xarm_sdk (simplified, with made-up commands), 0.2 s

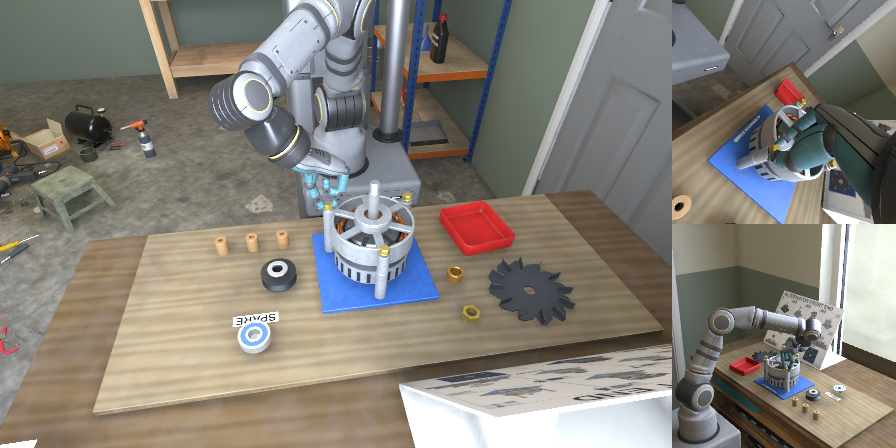R 419 -74 129, 0 0 -100, -3 100 0, 2, tips 13 29 105, 13 50 105, 6 37 53. Base. Camera 913 -127 527, -74 10 -67, 14 99 -1
arm.set_servo_cartesian([418.8, -73.6, 129.1, 179.8, 0.0, -178.2])
arm.set_gripper_position(19)
arm.move_thumb(13.1, 29.2, 104.5)
arm.move_index(13.2, 49.7, 105.1)
arm.move_middle(5.7, 37.5, 52.7)
base.move(0.0, 0.0, 0.0)

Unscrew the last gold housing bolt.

arm.set_servo_cartesian([419.2, -72.4, 129.4, 180.2, -0.3, -189.4])
arm.set_gripper_position(0)
arm.move_thumb(13.1, 30.1, 104.0)
arm.move_index(13.7, 48.7, 104.6)
arm.move_middle(5.7, 37.0, 53.3)
base.move(-0.1, -0.1, 0.0)
